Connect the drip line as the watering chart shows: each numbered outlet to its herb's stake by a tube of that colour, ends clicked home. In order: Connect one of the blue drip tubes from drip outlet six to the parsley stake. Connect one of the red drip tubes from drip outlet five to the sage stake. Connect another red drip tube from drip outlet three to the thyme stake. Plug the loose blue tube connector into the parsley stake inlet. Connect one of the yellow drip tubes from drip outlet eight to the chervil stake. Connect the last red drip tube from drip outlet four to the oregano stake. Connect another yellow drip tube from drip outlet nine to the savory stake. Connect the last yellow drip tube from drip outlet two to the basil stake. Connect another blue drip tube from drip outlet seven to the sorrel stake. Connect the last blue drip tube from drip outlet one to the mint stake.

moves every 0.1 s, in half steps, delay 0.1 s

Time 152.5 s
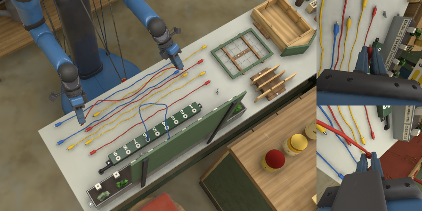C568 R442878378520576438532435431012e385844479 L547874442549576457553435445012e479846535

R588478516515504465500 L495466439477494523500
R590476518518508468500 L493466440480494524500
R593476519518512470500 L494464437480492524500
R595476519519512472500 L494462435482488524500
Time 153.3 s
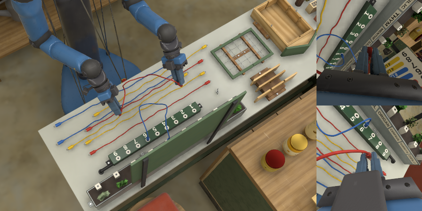C568 R482868385546574451491449414012e394848461 L544858414529574440581448474012e492849513

R575498499524518483500 L499470425492482529500
R573506494525518485500 L505478422492480531500
R572516483523518485500 L508486421494478529500
R569528474523520485500 L512494419494478529500
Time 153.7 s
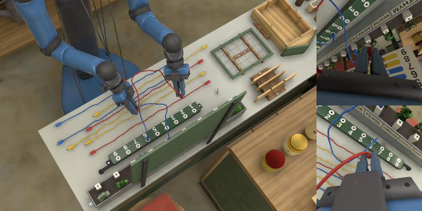C568 R499868386550576458473467410012e407848452 L544852397521576438594467490012e500846496

R565538465524520483500 L516504416494480529500
R559546458524520483500 L521514419493482527500
R549554461521518486500 L518526430494484523500
R537556471516514489500 L514538448495486518500
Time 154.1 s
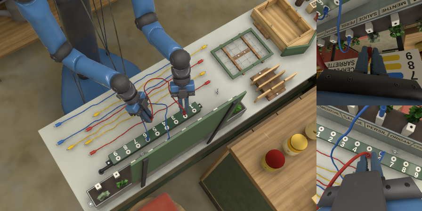C568 R514876378553577464456488411012e418846444 L548853379513577438599488506012e507840481

R522554483510508493500 L510550468498490513500
R512550490505504496500 L506554484498494507500
R505544495501502498500 L502550493497498503500
R501532498501502498500 L499540498499498502500
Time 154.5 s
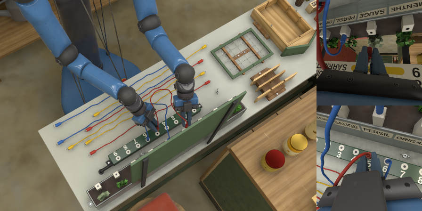C568 R521888373555577467449499414012e424844440 L550863370510577437599499515012e510837477

R500516500 L500520500
L501504502
hold
hold
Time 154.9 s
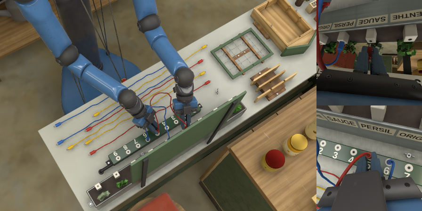C568 R521893373555577467448500414012e424844439 L550869369510577437599500516012e509838477

hold
hold
L500498500
hold
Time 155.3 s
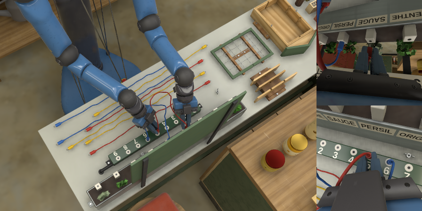C568 R521893373555577467448500414012e424844439 L550869370510577437599500516012e509838477

hold
hold
hold
hold
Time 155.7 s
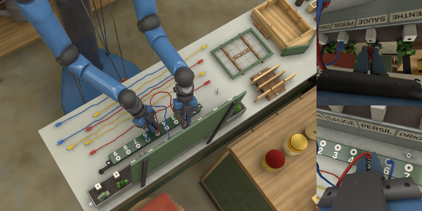C568 R521893373555577467448500414012e424844439 L550869369510577437599500516012e509838477

R499506498 L499506502
R499512498 L499512502
R499514498 L500514500
R498514501 L500514500
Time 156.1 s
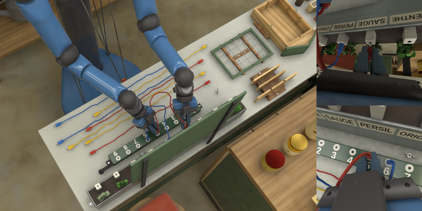C568 R521895373555577467448500414012e424844439 L550870370510577437599500516012e509838478

R500514500 L501516502
R500520500 L501518502
R500524500 L501524502
R500528500 L500530500
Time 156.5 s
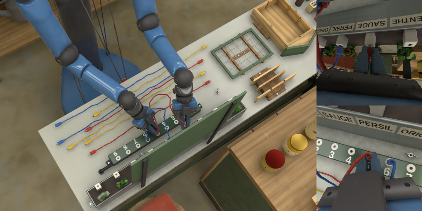C568 R521896373556575466448500414012e424844439 L550872370510576435599500516012e509838478

R500532500 L500534500
R500536500 L500536500
L500530500
hold
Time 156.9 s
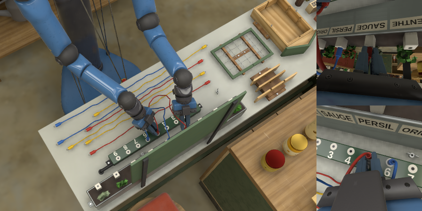C568 R521898373557574465448500414013e424844439 L550874370511575434599499516012e509838479

hold
hold
R498518501 L500518500
R498508501 L500506500
R498502501 L500500500
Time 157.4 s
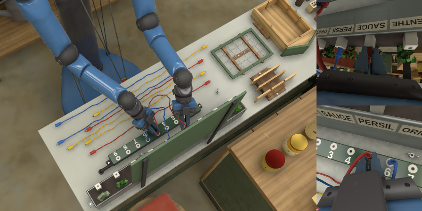C568 R521898373557575465448500414013e424844439 L550874370511575435599500516012e509839479

R498498501503500503514 L500496500502500499514
R498496501501500502500
L501494502500500500500
hold
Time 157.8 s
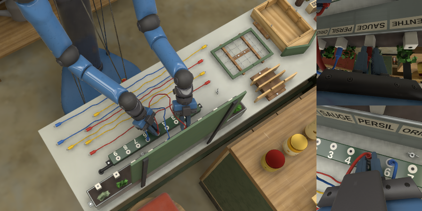C568 R521898373555577467448500414013e424844439 L550873369510576436599500515022e509838478

L498500501
hold
R498498501 L499498502
R484482509499498502500 L497482520501502498500
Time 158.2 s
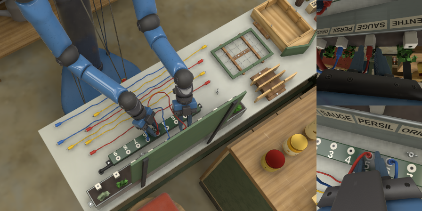C568 R521897373555577467448500414027e424844439 L550873370510577436599500515026e509838478

R466464520495494505500 L495466541504506493500
R448448529493490512500 L491458563509510487500
R437440533490486517500 L487458579512514484500
R436442531488482522500 L486466583515518481500
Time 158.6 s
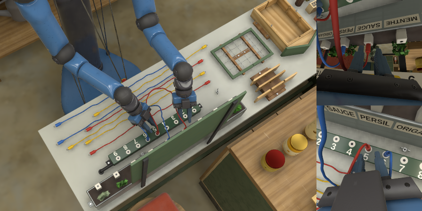C568 R514890376553578467452495412027e418846443 L549867378511578439599494511026e507841483

R439450526487480527500 L488478581519522478500
R443456520487478529500 L493486577521522477500
R446462514489478528500 L498492571523520479500
R445470505490480530500 L504498565526520480500
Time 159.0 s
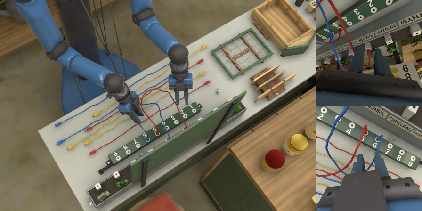C568 R500878383543584466468479408027e412848448 L546861396516583447597478494026e503844492

R447478496490480530500 L511502561526520480500
R449486490490480532500 L518506555526520480500
R452492485492482531500 L523510550526520480500
R455494480492482531500 L525514545526518482500
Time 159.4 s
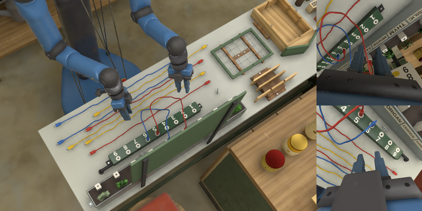C568 R488873382528589465490467406027e411848448 L549861410522589460591466475026e502846495

R454498476495482533500 L527516542526516482500
R455504473495484533500 L531518541528516482500
R456506471495486533500 L532518539529516483500
R456506469495486535500 L535518536529514483500
